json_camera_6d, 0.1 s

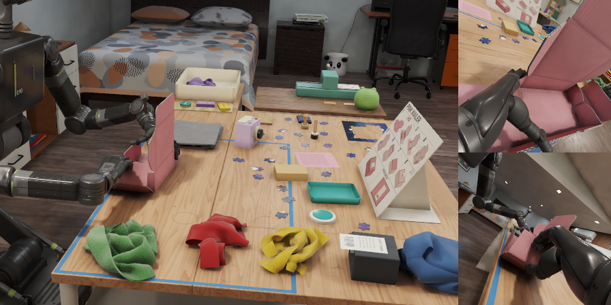R -347 72 1688, 11 36 93, 15 -93 34, 37, tips 15 21 124, 21 72 126, 4 73 125, -12 74 122, -27 75 109. L -273 -6 1960, -22 74 -64, -97 -23 6, 96, tips 15 36 106, 21 -130 107, 4 -130 108, -13 -131 105, -31 -125 83. Base. Camera 1523, 4 -93 -37
{"right": {"position": [-0.347, 0.072, 1.688], "rotation": [-0.983, -0.101, 0.156, 0.150, -0.927, 0.344], "gripper": 0.037, "thumb": [0.015, 0.021, 0.124], "index": [0.021, 0.072, 0.126], "middle": [0.004, 0.073, 0.125], "ring": [-0.012, 0.074, 0.122], "little": [-0.027, 0.075, 0.109]}, "left": {"position": [-0.273, -0.006, 1.960], "rotation": [0.100, -0.632, -0.768, -0.971, -0.230, 0.063], "gripper": 0.096, "thumb": [0.015, 0.036, 0.106], "index": [0.021, -0.130, 0.107], "middle": [0.004, -0.130, 0.108], "ring": [-0.013, -0.131, 0.105], "little": [-0.031, -0.125, 0.083]}, "base": [0.000, 0.000, 0.000]}

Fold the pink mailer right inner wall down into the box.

{"right": {"position": [-0.337, 0.058, 1.711], "rotation": [-0.982, -0.102, 0.156, 0.149, -0.931, 0.333], "gripper": 0.037, "thumb": [0.015, 0.020, 0.124], "index": [0.021, 0.072, 0.126], "middle": [0.004, 0.073, 0.126], "ring": [-0.012, 0.074, 0.122], "little": [-0.027, 0.075, 0.109]}, "left": {"position": [-0.273, -0.003, 1.960], "rotation": [0.091, -0.634, -0.768, -0.973, -0.222, 0.068], "gripper": 0.096, "thumb": [0.009, 0.034, 0.108], "index": [0.021, -0.129, 0.108], "middle": [0.004, -0.129, 0.108], "ring": [-0.013, -0.131, 0.105], "little": [-0.031, -0.124, 0.083]}, "base": [0.000, 0.000, 0.000]}
